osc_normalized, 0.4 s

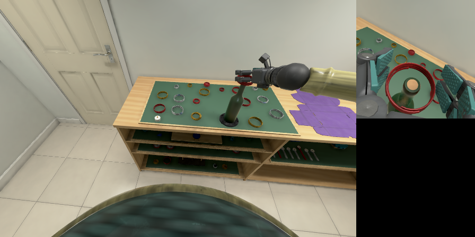R 758 -272 337, 85 27 -46, 30 -95 0, 82. Base. Camera 129 6 688, 67 6 -74, 8 -100 0

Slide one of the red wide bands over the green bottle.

[0.006, -0.001, -0.486, 0.000, 0.000, 0.000, -0.46, 0.000, 0.000, 0.000]
